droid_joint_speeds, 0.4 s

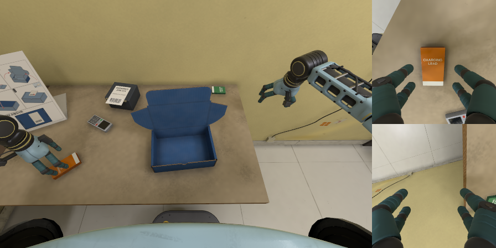R joints 66 56 -70 78 67 -74 -54, 591 -383 101, 27 -7 -96, 25 97 0, 91, tips 19 -54 131, 19 54 131, -19 53 131, -19 -53 131. L joints 65 99 -90 111 86 -66 -128, 331 473 60, -1 -2 -100, 77 64 -2, 71, tips 19 44 131, 19 -44 132, -19 -44 131, -19 44 131. Torso joints 672. Base. Head 0 56. Camera 125 1 600, 56 0 -83, 0 -100 0

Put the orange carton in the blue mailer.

[0.00, -0.01, 0.00, -0.01, 0.00, 0.00, 0.00, 0.18, 0.000, 0.000, 0.000, 0.000, 0.000, 0.000, 0.000, 0.000, 0.000, 0.000, 0.000, 0.000, -0.02, -0.03, -0.02, -0.02, -0.02, 0.03, 0.01, 0.39, 0.000, -0.006, 0.000, 0.000, 0.009, 0.000, 0.000, 0.011, -0.001, 0.000, -0.007, 0.002, 0.000, 0.000, 0.000, 0.000, 0.00, 0.00]
